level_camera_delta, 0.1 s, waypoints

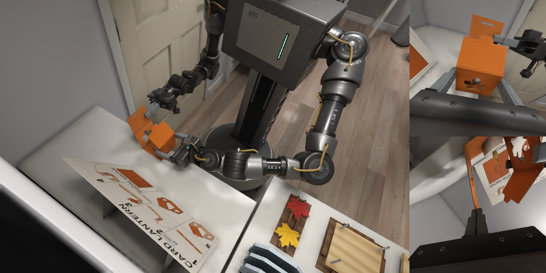R -171 684 583, -54 0 -84, 81 -28 -51, 0. L -84 731 484, -79 34 50, 53 0 85, 89. Base. Camera 1592, 6 81 58, 100 -7 0

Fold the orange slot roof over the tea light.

R509498494511500517499 L500500500499500500497 B500500500
